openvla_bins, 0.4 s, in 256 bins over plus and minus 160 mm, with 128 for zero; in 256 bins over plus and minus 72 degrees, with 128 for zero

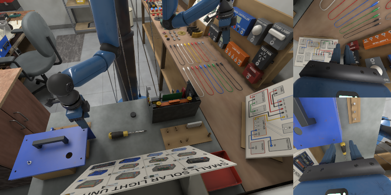R -271 103 632, 2 64 77, -19 -75 63, 44. L 443 -318 797, 33 75 57, 53 -65 54, 16. Base. Camera 726, -1 -64 -76

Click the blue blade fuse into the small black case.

42 126 134 128 128 128 119 128 128 128 128 128 128 42 128 128 128
